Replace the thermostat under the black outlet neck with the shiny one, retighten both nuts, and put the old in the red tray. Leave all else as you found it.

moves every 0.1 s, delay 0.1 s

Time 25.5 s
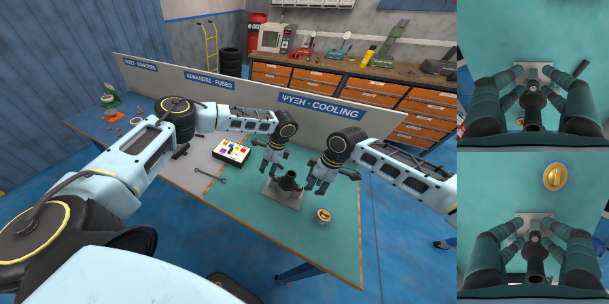C546 R571620327500600500451500413026t519479631i519521631m481521631r481479631e596554254 L535620346500600500548500587026t519521631i519479631m481479631r481521631e461551329 E529546

hold
L499500499
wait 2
R498505499 L500505498
R496511499 L502510497
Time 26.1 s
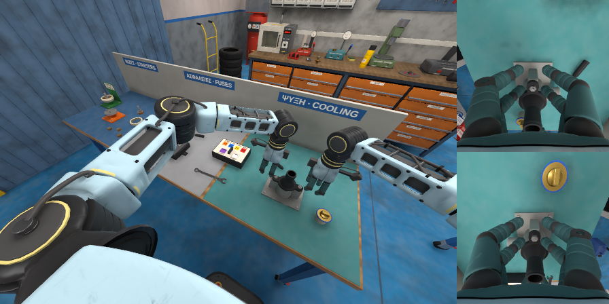C546 R571620326500600500451500413026t519479631i519521631m481521631r481479631e596554254 L534621346500600500548500587026t519521631i519479631m481479631r481521631e461551329 E529546

R495516498 L504514496501500500500
R494517497500500499500 L506515497
R489513491 L510512504
R484509485 L514508512
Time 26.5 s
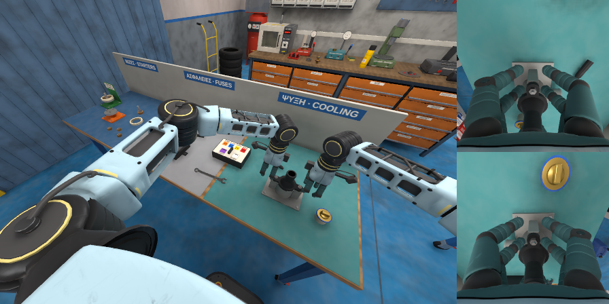C546 R570625326500600500451500413026t519479631i519521631m481521631r481479631e595556255 L536625345500600500548500587026t519521631i519479631m481479631r481521631e463553328 E529546

R484504483 L514504513e524504492
R487502487e502499498 L512501510
R488502493e499498501 L511501504m500506499
R488502500r500513498 L512502499m500511499
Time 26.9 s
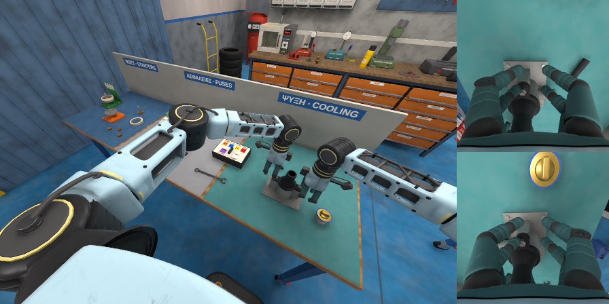C546 R566626322501600501451501413026t519479631i519521631m481521631r481468632e597557253 L540627349499600500549501587026t519521631i519479631m481470632r481521631e469555327 E529546

R488502506r500519497 L511502493m500516498
R492501511r500523496 L507502488m500521498
R507501522r500525495 L492502477m500523497
R521501532r500524495 L478502467m500522496
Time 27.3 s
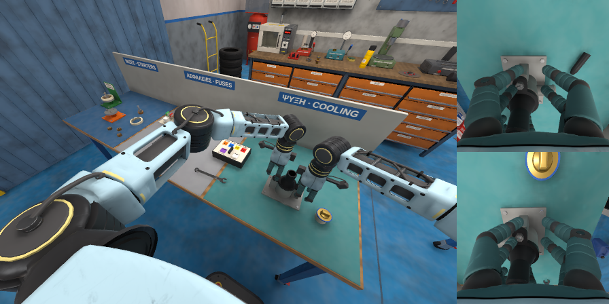C546 R563626324501600501451501413026t519479631i519521631m481521631r481468632e595556256 L543626348499600500549501587026t519521631i519479631m481469632r481521631e472555326 E529546

R524500530r500518495 L475502469m500517496
R518499519r500505499 L479500478m500505499
R513500506r500493502 L484500490m500494502r500496500e489495504
R513501499m500489498r500489503e501499500 L487502498m500490503r500488499
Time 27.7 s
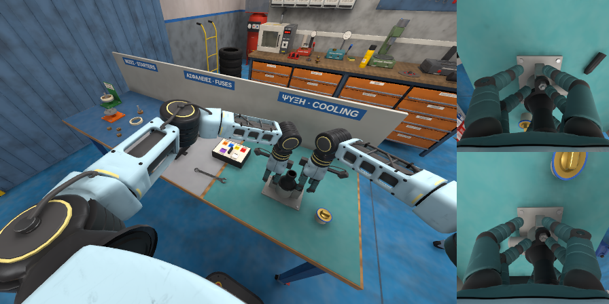C546 R569626333500600499451499413026t519479631i519521631m481531632r481491627e589558260 L537626338501600501549498587026t519521631i519479631m481490628r481531632e463553329 E529546

R513501493m500484498r500490503 L489502505m500490502r500481498e493499501
R509501487m500480497 L493501510r500477497e498503501
R494501474m500476496 L507502523r500475495e515508496
R479501465m500478495 L523501533r500478495e532509489
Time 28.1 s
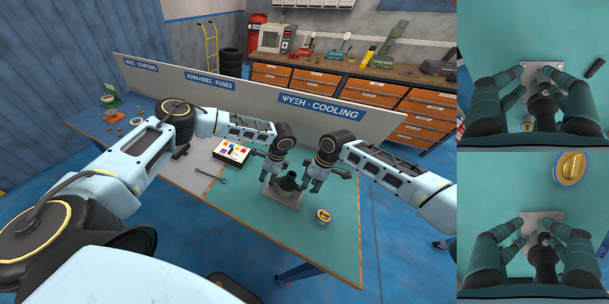C546 R572627331500600500451500413026t519479631i519521631m481532633r481480631e591558259 L534627340501600501548499588026t519521631i519479631m481480631r481531633e460553329 E529546

R471499474m500484496 L531499524r500485495
R473499493m500500501 L527499504r500501500
R493500518m500508502 L505500478m500506499r500508502
R514501533r500511498 L482501466m500512498r500510503
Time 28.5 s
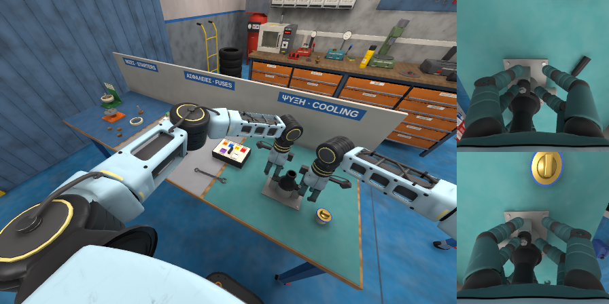C546 R565626324501600501451501413026t519479631i519521631m481511628r481469633e595556255 L541626348499600500549501587026t519521631i519479631m481469632r481510628e470554326 E529546

R529500526m500507501r500510498 L467501474m500509499r500507502
R526499506r500503499 L469499493m500503500
R507500479 L491501518m500499500r500498500e498500500
R486500464m500489499r500499501 L517501532r500490499e529506491
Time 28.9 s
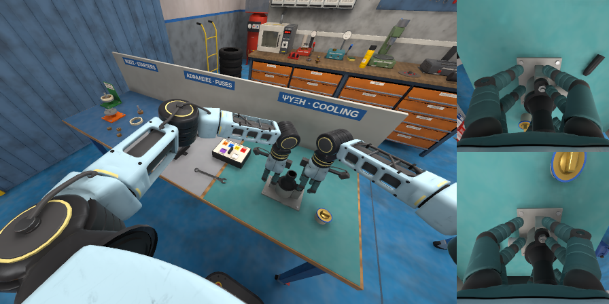C546 R570626331500600499451499413026t519479631i519521631m481531632r481481631e591558259 L536626340501600501548499587026t519521631i519479631m481481631r481530632e462553329 E529546

R472500472m500491499r500499501e510496491 L532500524r500494499e541506486
R474500492m500497500e495496505 L529499504r500498499
R493500518 L506499478m500505500
R514501534m500501500r500511498 L482501466m500512499
